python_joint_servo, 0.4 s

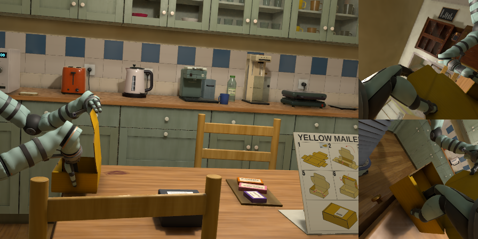R joints 50 29 -13 88 102 -108 -31, 564 -134 33, 20 2 -98, -8 100 1, 3, tips 13 32 103, 18 48 105, 4 48 104. L joints 55 31 -12 88 119 -62 -46, 612 46 223, 36 -71 -61, -1 65 -76, 71, tips 17 2 105, 16 -83 105, 3 -81 105. Torso joints 157. Base. Camera 738 -1514 460, 11 98 -14, 99 -10 8
right.servo_j([0.866, 0.498, -0.228, 1.535, 1.779, -1.884, -0.540])
right.gripper.move(0.003)
right.move_thumb(0.013, 0.032, 0.103)
right.move_index(0.018, 0.048, 0.105)
right.move_middle(0.004, 0.048, 0.104)
left.servo_j([0.962, 0.533, -0.205, 1.542, 2.078, -1.083, -0.802])
left.gripper.move(0.071)
left.move_thumb(0.017, 0.002, 0.105)
left.move_index(0.016, -0.083, 0.105)
left.move_middle(0.003, -0.081, 0.105)
torso.move(0.157)
base.move(0.000, 0.000, 0.000)

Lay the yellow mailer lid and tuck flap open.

right.servo_j([0.862, 0.491, -0.231, 1.521, 1.770, -1.881, -0.555])
right.gripper.move(0.000)
right.move_thumb(0.017, 0.060, 0.089)
right.move_index(0.017, 0.029, 0.096)
right.move_middle(0.004, 0.041, 0.101)
left.servo_j([1.025, 0.542, -0.224, 1.483, 2.189, -1.296, -0.988])
left.gripper.move(0.047)
left.move_thumb(0.014, -0.014, 0.106)
left.move_index(0.017, -0.071, 0.106)
left.move_middle(0.003, -0.075, 0.106)
